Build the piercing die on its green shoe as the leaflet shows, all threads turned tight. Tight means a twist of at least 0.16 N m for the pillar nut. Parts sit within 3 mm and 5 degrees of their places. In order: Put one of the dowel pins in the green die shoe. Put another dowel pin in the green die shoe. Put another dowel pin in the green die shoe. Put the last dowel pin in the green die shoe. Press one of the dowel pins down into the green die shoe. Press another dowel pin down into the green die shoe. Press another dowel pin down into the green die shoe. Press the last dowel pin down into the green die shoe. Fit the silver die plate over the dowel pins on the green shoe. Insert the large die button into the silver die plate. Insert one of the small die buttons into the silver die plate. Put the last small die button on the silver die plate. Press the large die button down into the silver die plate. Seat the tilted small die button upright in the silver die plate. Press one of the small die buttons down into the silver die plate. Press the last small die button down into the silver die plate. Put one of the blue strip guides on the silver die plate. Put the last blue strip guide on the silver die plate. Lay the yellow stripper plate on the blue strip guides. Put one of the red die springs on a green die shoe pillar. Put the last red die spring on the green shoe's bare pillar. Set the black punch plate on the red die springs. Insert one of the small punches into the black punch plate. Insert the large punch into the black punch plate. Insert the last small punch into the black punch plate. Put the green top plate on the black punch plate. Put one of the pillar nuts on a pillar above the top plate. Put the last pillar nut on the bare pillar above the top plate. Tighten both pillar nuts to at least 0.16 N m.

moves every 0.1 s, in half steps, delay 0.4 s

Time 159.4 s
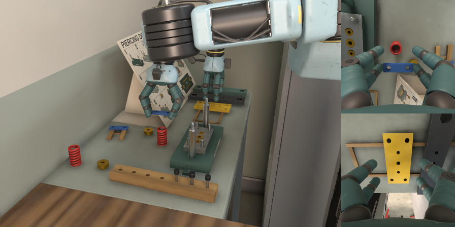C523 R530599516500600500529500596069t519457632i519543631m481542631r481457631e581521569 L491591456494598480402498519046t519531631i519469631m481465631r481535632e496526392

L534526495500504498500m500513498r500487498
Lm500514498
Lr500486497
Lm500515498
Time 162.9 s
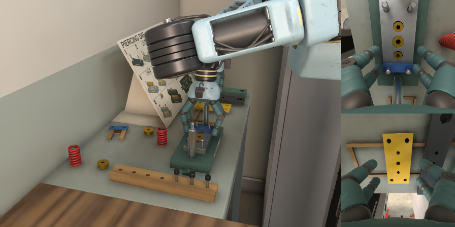C523 R530599516500600500529500596069t519457632i519543631m481542631r481457631e581521569 L516602453495598483404500528064t519541631i519460631m481466631r481535631e497533390

Lm500507499r500493499
Lm500506499r500494499
Lm500504499r500495499
Lm500503500r500496500
Lm500502500r500498500
Lm500501500r500499500
Lm500500499r500500501
Lm500499500r500501500
Lm500498500r500502500
Lm500497501r500503500
Lm500496500r500504500
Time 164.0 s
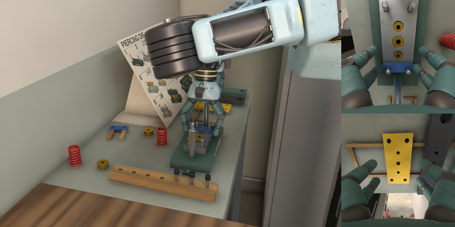C523 R530599516500600500529500596069t519457632i519543631m481542631r481457631e581521569 L516602453495598483404500528068t519542631i519458631m481464631r481536631e497533390

Lm500496500r500504500
hold
hold
hold
hold
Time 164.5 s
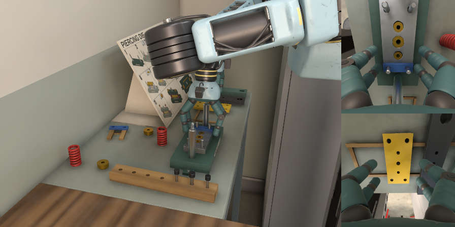C523 R530599516500600500529500596069t519457632i519543631m481542631r481457631e581521569 L516602453495598483404500528068t519542631i519458631m481461631r481539631e497533390

hold
L498468498504498499500t500509500i500491500m500491500r500509500
L488436498508496499500
L451414498515494496500
L411416500523490494500
L374438508529486493500
L353464517533484493500
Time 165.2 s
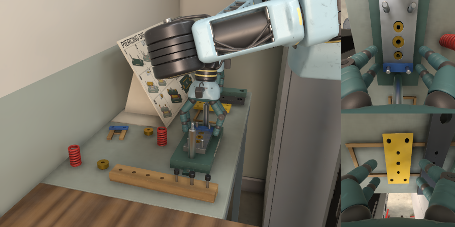C523 R530599516500600500529500596069t519457632i519543631m481542631r481457631e581521569 L516601453495598483404500528072t519544631i519456631m481457631r481543631e497533390

L345492532536484494500
L347510546538484494500
L353526559538484496500
L363538572538484498500
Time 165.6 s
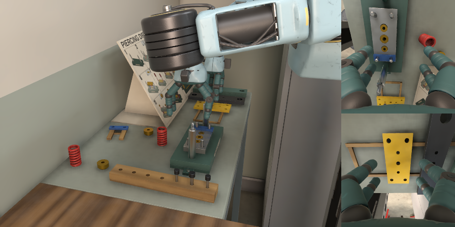C523 R530599516500600500529500596069t519457632i519543631m481542631r481457631e581521569 L504588454499600494403500523085t519551631i519450631m481450631r481550631e497527381

L377548578536486500500
L395554579533486501500
L423556565527488502500
L451554546519490503500
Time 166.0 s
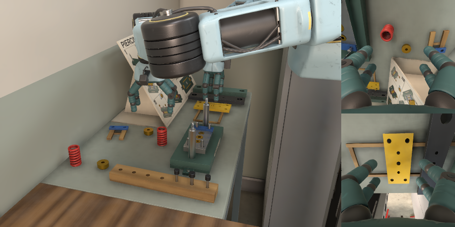C523 R530599516500600500529500596069t519457632i519543631m481542631r481457631e581521569 L479588461504599514401501514085t519551631i519450631m481450631r481550631e497529379

L476538526
L492520511507498503500
hold
hold
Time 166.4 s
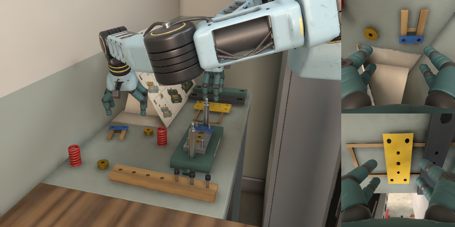C523 R530599516500600500529500596069t519457632i519543631m481542631r481457631e581521569 L460596474503595532400501507085t519551631i519450631m481450631r481550631e498535391

hold
hold
hold
L502500500
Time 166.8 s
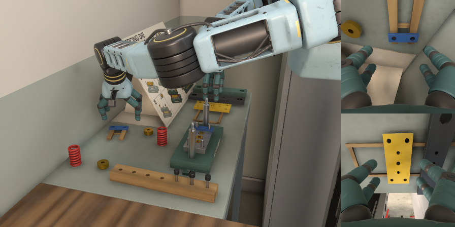C523 R530599516500600500529500596069t519457632i519543631m481542631r481457631e581521569 L457601478502593537400500505085t519551631i519450631m481450631r481550631e499538395

hold
L502498500
L502498500
hold
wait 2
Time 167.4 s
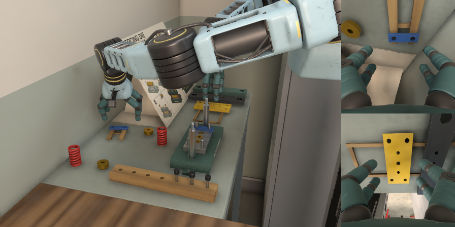C523 R530599516500600500529500596069t519457632i519543631m481542631r481457631e581521569 L457601478502593537400500505085t519551631i519450631m481450631r481550631e499538395

L502514498
L501532496
L501544496
L501542496500498500500
L504530497
hold
L502504498
